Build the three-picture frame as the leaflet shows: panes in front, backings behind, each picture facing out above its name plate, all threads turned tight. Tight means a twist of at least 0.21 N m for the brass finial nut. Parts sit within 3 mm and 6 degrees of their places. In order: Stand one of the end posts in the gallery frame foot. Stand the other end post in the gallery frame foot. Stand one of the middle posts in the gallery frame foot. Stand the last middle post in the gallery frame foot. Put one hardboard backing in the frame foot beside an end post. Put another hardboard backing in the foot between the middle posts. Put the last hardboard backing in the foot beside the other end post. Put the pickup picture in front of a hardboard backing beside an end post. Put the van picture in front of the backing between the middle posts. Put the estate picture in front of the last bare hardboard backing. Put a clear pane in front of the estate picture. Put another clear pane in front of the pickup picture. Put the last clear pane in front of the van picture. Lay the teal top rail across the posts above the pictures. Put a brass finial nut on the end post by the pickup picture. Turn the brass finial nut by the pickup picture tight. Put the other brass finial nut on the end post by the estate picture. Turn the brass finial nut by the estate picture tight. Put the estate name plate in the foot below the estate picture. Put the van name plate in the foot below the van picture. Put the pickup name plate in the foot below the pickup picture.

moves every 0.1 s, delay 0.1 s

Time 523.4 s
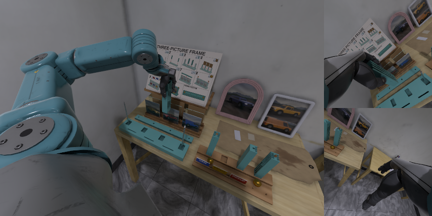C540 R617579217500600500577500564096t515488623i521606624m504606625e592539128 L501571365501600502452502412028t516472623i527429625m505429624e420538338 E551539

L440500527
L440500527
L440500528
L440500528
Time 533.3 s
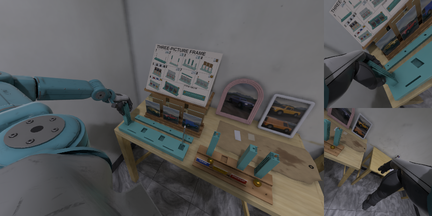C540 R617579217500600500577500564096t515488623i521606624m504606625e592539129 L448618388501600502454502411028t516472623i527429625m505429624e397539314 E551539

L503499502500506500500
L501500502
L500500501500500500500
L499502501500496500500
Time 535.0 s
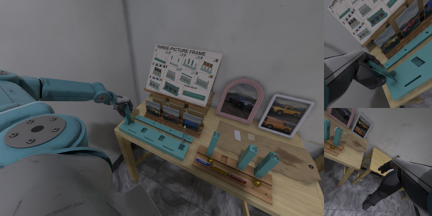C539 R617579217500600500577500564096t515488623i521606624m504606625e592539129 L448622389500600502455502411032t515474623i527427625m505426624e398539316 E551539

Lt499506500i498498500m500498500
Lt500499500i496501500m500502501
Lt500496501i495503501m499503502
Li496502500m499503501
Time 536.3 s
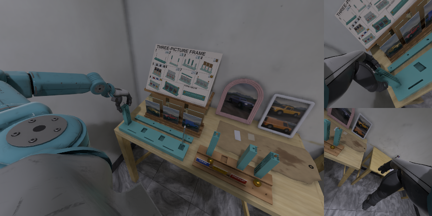C539 R617579217500600500577500564096t515488623i521606624m504606625e592539129 L449608388500600502455502411050t515485624i521421625m504421625e396536313 E551539

L544469479e502501504
L556485475500501500500e508506515
L560495473e515507524
L561500472e520507530
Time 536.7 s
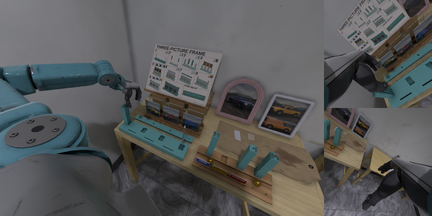C539 R617579217500600500577500564096t515488623i521606624m504606625e592539129 L468596380500600502454502411050t515486624i521421625m504421625e397536314 E551539

L561501472499501500500
L562499472
L561500471
L561500471
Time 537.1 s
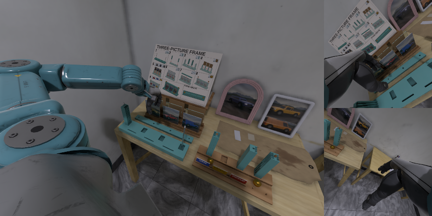C539 R617579217500600500577500564096t515488623i521606624m504606625e592539129 L493596368500600501454501411050t515486624i521421625m504421625e408539328 E551539

L561500472
L561500472500501500500
L561500472e566508527
L561500472e568506521
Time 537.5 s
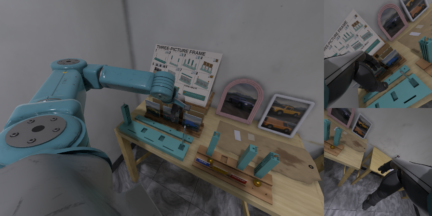C540 R617579217500600500577500564096t515488623i521606624m504606625e592539129 L519596356500600501453501412050t515486624i521421625m504421625e431544344 E551539

L561500472500501500500e572507513
L561501471499501500500e571506506
L562500471e570504499
L561499471500501499500e569503492
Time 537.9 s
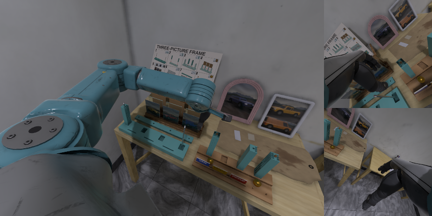C540 R617579217500600500577500564096t515488623i521606624m504606625e592539129 L544596344500600500452500412050t515486624i521421625m504421625e460546350 E551539

L561499471e566503486
L561500471500501500500e563503480
L561501472e560502475
L558505473500501499500e555503471
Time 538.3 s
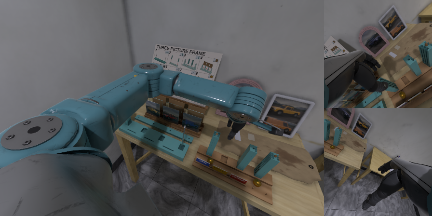C540 R617579217500600500577500564096t515488623i521606624m504606625e592540129 L570596333499600500452500412050t515486624i521421625m504421625e489547345 E551539

L552511476500501499500e547506470
L536518483e531509476
L519522491
L506515498
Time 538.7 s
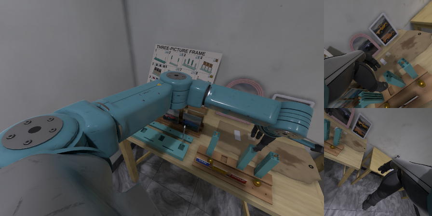C539 R617579217500600500577500564096t515488623i521606624m504606625e591540129 L589601324499600500451499413050t515486624i521421625m504421625e508549333 E551539

L501506500
hold
hold
hold
L500512501
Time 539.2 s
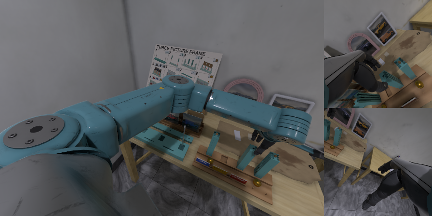C539 R617579217500600500577500564096t515488623i521606624m504606625e592539129 L590604323500600500451500413050t515486624i521421625m504421625e510552331 E551539

L500524501
L500533501
L499535500
L499531500
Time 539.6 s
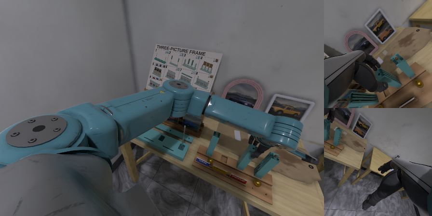C539 R617579217500600500577500564096t515488623i521606624m504606625e592539129 L590612324500600500451500413050t515486624i521421625m504421625e510556330 E551539

L500522500e500508497
L500512500
hold
hold
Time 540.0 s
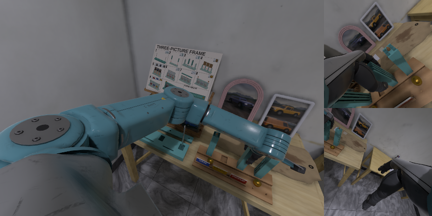C539 R617579217500600500577500564096t515488623i521606624m504606625e592539129 L590622324500600500451500413050t515486624i521421625m504421625e510560329 E551539

hold
Lt502487501i500506501m500507501
Lt501488501i502508500m500509499
Lt503478496i502512498m500512497
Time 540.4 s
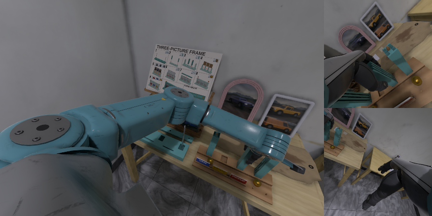C539 R617579217500600500577500564096t515488623i521606624m504606625e592539129 L589622324500600500451500413042t516480625i521423626m504424626e510560329 E551539

Lt503477493i502512498m501511496
Lt503477492i501512497m501511496
Lt501477492m501511496
Lt500477491i500512497
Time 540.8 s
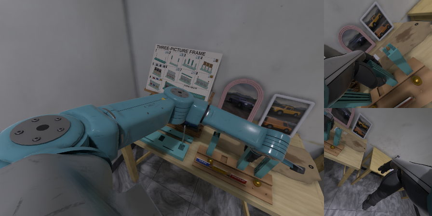C540 R617579217500600500577500564096t515488623i521606624m504606625e592539129 L589622324500600500451500413028t518472624i525428625m505429624e510560329 E551539

hold
hold
L500486500
L500471500500501500500
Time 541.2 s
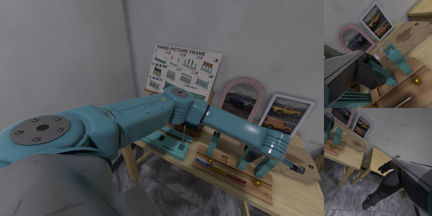C540 R617579217500600500577500564096t515488623i521606624m504606625e592539129 L589622324500600500451500413028t517472623i526429625m505429624e510560329 E551539

L500456500
L500450500500502500500
L500456500500509500500e495475510
L500467500500518500500
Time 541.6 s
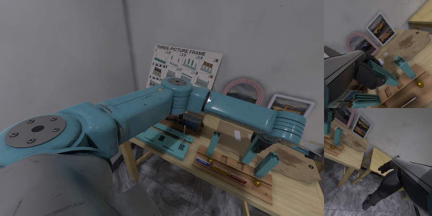C539 R617579217500600500577500564096t515488623i521606624m504606625e592539129 L589604324501600500448500414028t517472623i526429625m505429624e509553332 E551539

L500469500500527500500
L500464501500532500500
L499463501500535500500
L497465501500536500500
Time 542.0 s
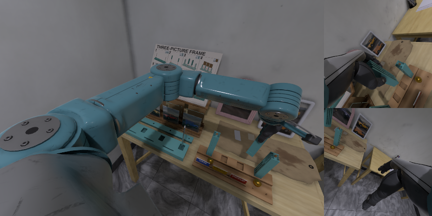C540 R617579217500600500577500564096t515488623i521606624m504606625e592539129 L589590324500600500419500441028t517472623i526429625m505429624e503545338 E551539

L494469502500536500500e479487512
L490473504500536500500e479490511
L485477506499536499500e479495510
L480482508499536500500
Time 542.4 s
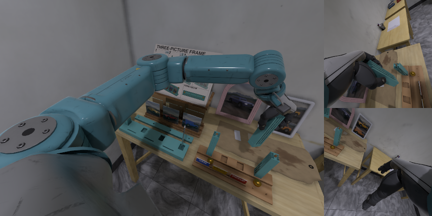C539 R617579217500600500577500564096t515488623i521606624m504606625e592539129 L586577325501600500401501490028t517472623i526429625m505429624e494540343 E551539

L475486510499536500500
L470490511500537500500
L466494513500536500500
L463497514500536501500
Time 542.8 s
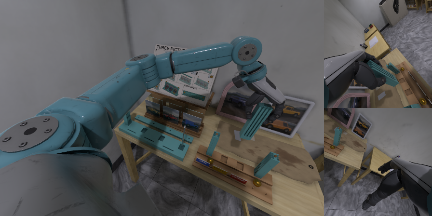C540 R617579217500600500577500564096t515488623i521606624m504606625e592539129 L575572329502600500409502541028t517472623i526429625m505429624e486541346 E551539

L462500514499536501500
L463501514499536501500
L463502514500536501500
L463501514500536501500e499498500
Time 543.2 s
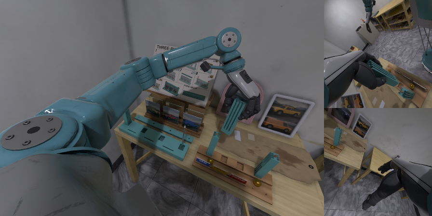C540 R617579217500600500577500564096t515488623i521606624m504606625e592539129 L560571335502600498441502580028t517472623i526429625m505429624e481544348 E551539

L462501514500535502500e501496500
L462501514500535502500e502496500
L462501514501536502500e501493500
L463501514501536502500e497487500
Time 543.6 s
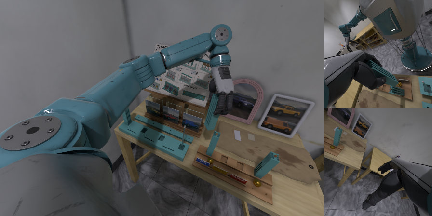C540 R617579217500600500577500564096t515488623i521606624m504606625e592539129 L545571340501600498487502599028t517472623i526429625m505429624e480543348 E551539

L464501513501535502500e494477501
L466501512500533502500e491466500
L471502511500528502500e493466499
L478503509500522501500e496472498
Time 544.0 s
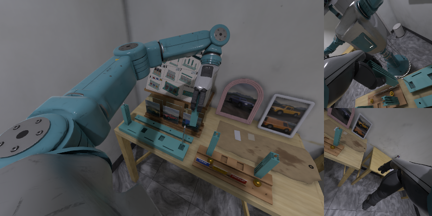C540 R617579217500600500577500564096t515488623i521606624m504606625e592539129 L530571345499600498535502594028t517472623i526429625m505429624e478534348 E551539

L486508505500514501500e497482498
L493511503
L497509501
hold
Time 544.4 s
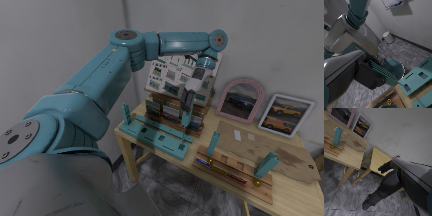C539 R617579217500600500577500564096t515488623i521606624m504606625e592539129 L525575347498600498550502586028t517472623i526429625m505429624e476526348 E551539

hold
hold
L500501500
L500503500500498500500
L500505500499496499500
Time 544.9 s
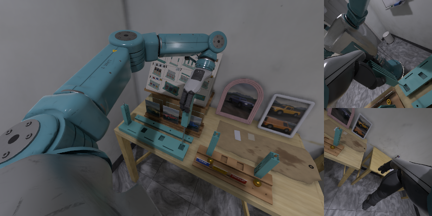C539 R617579217500600500577500564096t515488623i521606624m504606625e592539129 L525576347498600498550502587028t517472623i526429625m505429624e475527348 E551539

L500506500
L500506500500499500500
L500506500
L500505500
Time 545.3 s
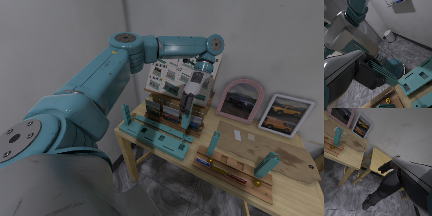C540 R617579217500600500577500564096t515488623i521606624m504606625e592539129 L525578347499600498547503588028t517472623i526429625m505429624e475528348 E551539

L500505500
L500506500
L500506500
L500506500
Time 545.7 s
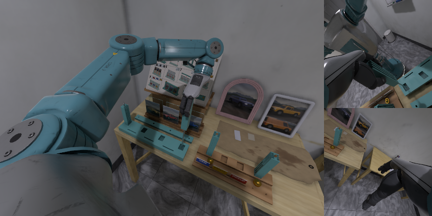C539 R617579217500600500577500564096t515488623i521606624m504606625e592539129 L525581347499600498547503588028t517472623i526429625m505429624e475529348 E551539

L500506500
L500505500
L500503500
hold
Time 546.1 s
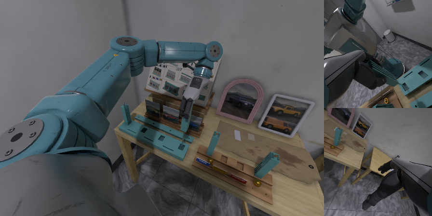C540 R617579217500600500577500564096t515488623i521606624m504606625e592539129 L525583347499600498547502588028t517472623i526429625m505429624e475530348 E551539

hold
hold
L500512500
L500527500e503509501
L500543500e504517501
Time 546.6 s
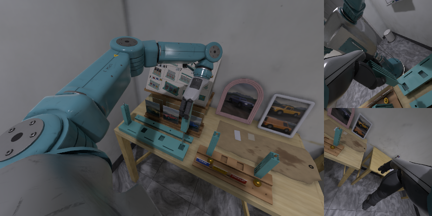C539 R617579217500600500577500564096t515488623i521606624m504606625e592539129 L525585348499600498547502588028t517472623i526429625m505429624e475531349 E551539

L500552500e504520500
L500554500e505523499
L500548500e507522499
L500537500e507518499
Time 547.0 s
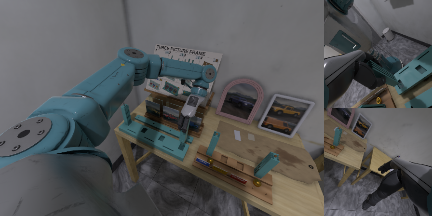C540 R617579217500600500577500564096t515488623i521606624m504606625e592539129 L525605348498600498547503588028t517472623i526429625m505429624e477540349 E551539

L500525500e505512499
L500512500e502505499
hold
hold
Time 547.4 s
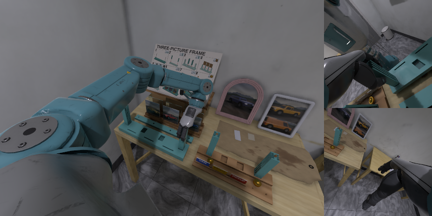C540 R617579217500600500577500564096t515488623i521606624m504606625e592539129 L525617347498600498547503588028t517472623i526429625m505429624e479545348 E551539

hold
L500500500
L500502500
L500504501
L500505500
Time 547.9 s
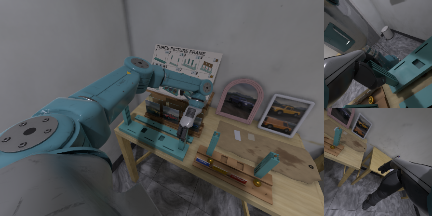C539 R617579217500600500577500564096t515488623i521606624m504606625e592539129 L525617348499600498547502588028t517472623i526429625m505429624e479545348 E551539

L500505500
L500500500
hold
hold
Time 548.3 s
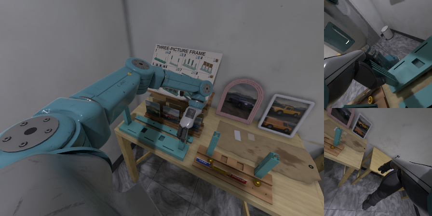C539 R617579217500600500577500564096t515488623i521606624m504606625e592539129 L525618348499600498547502588028t517472623i526429625m505429624e479546348 E551539

hold
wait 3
L499500501500497500500
L498500502500496500500
L498501501500502500500
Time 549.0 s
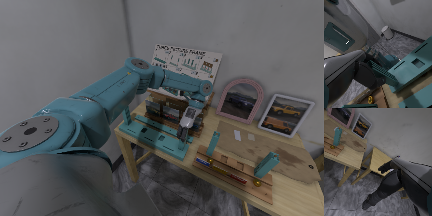C539 R617579217500600500577500564096t515488623i521606624m504606625e592539129 L525618348499600498546502589028t516472623i526429625m505429624e479546348 E551539

L498501499500508501500
L498501498500502501500
L499501498500492500500
L500501498500497500500
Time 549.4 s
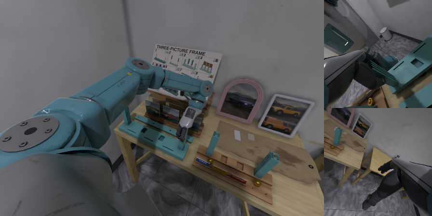C539 R617579217500600500577500564096t515488623i521606624m504606625e591539129 L524618348498600498548503587028t516472623i526429625m505429624e479546348 E551539

L501501497500507500500
L503501498500503500500
L503500499500493500500
L503500501500497500500
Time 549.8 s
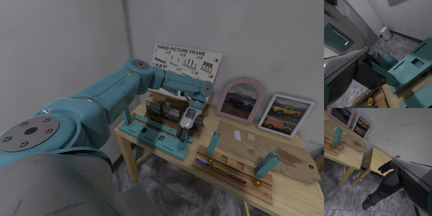C539 R617579217500600500577500564096t515488623i521606624m504606625e591539129 L525618347498600498548502588028t517473623i526430625m505429624e479546348 E551539

L503500501500507500500
L502500502500503500500e505498499
L501500503500493499500e497497501
L500500503500497499500
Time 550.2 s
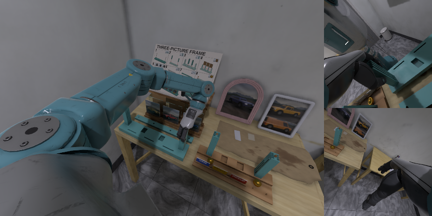C539 R617579217500600500577500564096t515488623i521606624m504606625e592539129 L525618348498600498548503587028t517472623i526429625m505429624e480546348 E551539

L499500503500507500500
L499500500500506500500
L499501498500498500500
L499502498500495500500
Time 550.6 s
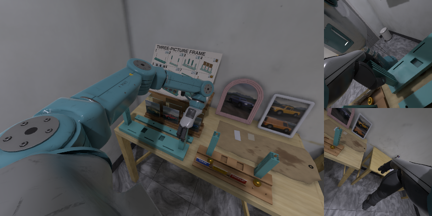C539 R617579217500600500577500564096t515488623i521606624m504606625e591539129 L525618348498600498550503587028t516472623i526429625m505429624e480546348 E551539

L500505499
L500506500
L500506500
L500506500
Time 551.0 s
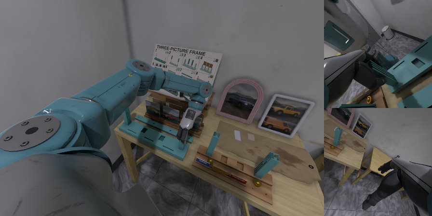C540 R617579217500600500577500564096t515488623i521606624m504606625e592539129 L525620348498600498546503589028t516472623i526429625m505429624e480547348 E551539

L500506500
L500504499
hold
hold
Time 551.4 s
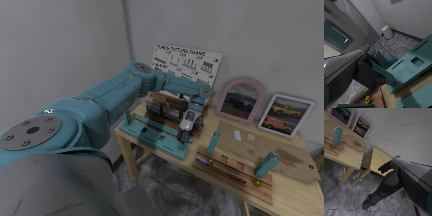C539 R617579217500600500577500564096t515488623i521606624m504606625e592539129 L525622348498600498546503589028t516472623i526429625m505429624e480548347 E551539

Lt498501500i501494500m500495500
Lt496510500i501492500m500493500
Lt496514500
L500501500t497513500i500495500m500494500
Lt499504500i498500500m500499500
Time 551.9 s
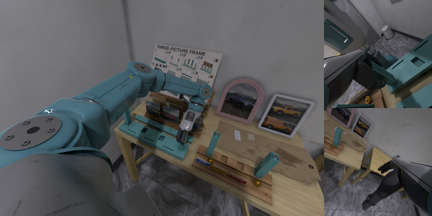C540 R617579217500600500577500564096t515488623i521606624m504606625e592539129 L525622347498600498546503589042t513480623i527423625m505423624e480549347 E551539

Lt500498501i496502501m499501501
Lt500496501i496502500m499503501
Li497502500m499502501
Li498501500
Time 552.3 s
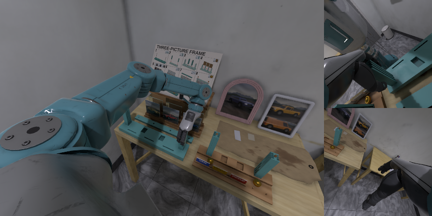C539 R617579217500600500577500564096t515488623i521606624m504606625e592539129 L525622348498600498546503589045t513483624i524423625m505422625e480549347 E551539

hold
hold
L500486500t503504500i499497500m500497500
L500470500
L503453499e493475503
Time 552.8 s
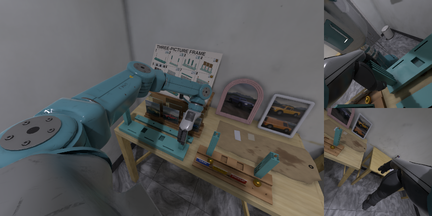C540 R617579217500600500577500564096t515488623i521606624m504606625e592539129 L525620348498600498546503589044t513482624i521423625m504423625e480548347 E551539

L506446498500499500500i500499500e497473502
L508457498500493500500e498480501
L509476498500486500500
L509489499500476500500
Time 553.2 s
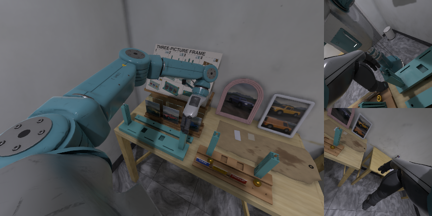C539 R617579217500600500577500564096t515488623i521606624m504606625e592539129 L527601347499600498543502590050t515486624i521421625m504420625e477538349 E551539

L510494499500467500500
L510496498500463500500e478499504
L510496497500462500500e474496503
L511496498500461499500e473496503
